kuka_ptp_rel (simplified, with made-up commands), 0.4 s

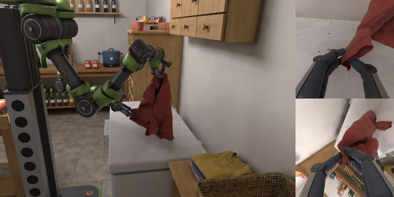R joints 21 25 116 66 -85 159, 610 -216 1261, 32 57 -75, -66 -43 -61, 0, tips 0 -8 145, 12 4 147, -12 5 147. L joints -38 -15 112 22 -34 90, 481 -43 966, 81 -9 -58, -9 -100 2, 0, tips 0 6 146, 12 -6 147, -12 -5 148. Torso joints 723. Base. Camera 392 -1234 1484, 14 94 -32, 99 -14 1

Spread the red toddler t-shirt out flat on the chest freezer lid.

R: PTP_REL {A1 2.70, A2 1.42, A3 -4.34, A4 0.79, A5 -0.80, A6 -2.22}
L: PTP_REL {A1 2.51, A2 -3.26, A3 7.14, A4 6.16, A5 -5.87, A6 0.80}
L: GRIP(0.1)
